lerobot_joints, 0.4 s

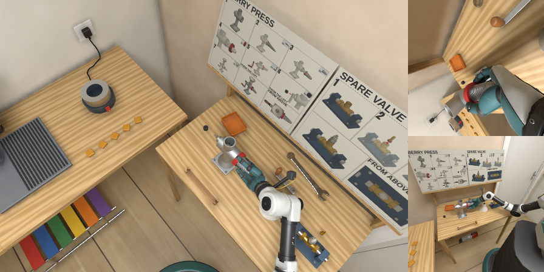R joints 21 22 93 -130 61 -62, 601 -153 983, 66 75 0, 33 -29 -90, 52, tips 16 14 125, 22 80 125, 5 81 126, -13 75 122, -27 75 109. Torso joints 348. Base. Camera 183 -70 1968, 45 6 -89, 12 -99 0
{"j1.pos": 20.9, "j2.pos": 22.3, "j3.pos": 93.4, "j4.pos": -129.7, "j5.pos": 61.2, "j6.pos": -62.3, "grip.pos": 54, "thumb_x.pos": 15.7, "thumb_y.pos": 13.9, "thumb_z.pos": 124.6, "index_x.pos": 21.9, "index_y.pos": 79.5, "index_z.pos": 125.4, "middle_x.pos": 4.6, "middle_y.pos": 81.4, "middle_z.pos": 125.8, "ring_x.pos": -12.6, "ring_y.pos": 75.1, "ring_z.pos": 121.6, "little_x.pos": -27.5, "little_y.pos": 75.4, "little_z.pos": 108.9, "t1.pos": 348.0, "forward.pos": 0.0, "left.pos": 0.0, "turn_left.pos": 0.0}

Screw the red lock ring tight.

{"j1.pos": 32.5, "j2.pos": 22.3, "j3.pos": 72.1, "j4.pos": -106.8, "j5.pos": 83.4, "j6.pos": -40.1, "grip.pos": 38, "thumb_x.pos": 16.2, "thumb_y.pos": 32.3, "thumb_z.pos": 122.3, "index_x.pos": 20.3, "index_y.pos": 67.5, "index_z.pos": 124.4, "middle_x.pos": 4.7, "middle_y.pos": 72.6, "middle_z.pos": 124.2, "ring_x.pos": -12.5, "ring_y.pos": 73.9, "ring_z.pos": 121.4, "little_x.pos": -27.4, "little_y.pos": 75.3, "little_z.pos": 108.9, "t1.pos": 347.9, "forward.pos": 0.0, "left.pos": 0.1, "turn_left.pos": 0.0}
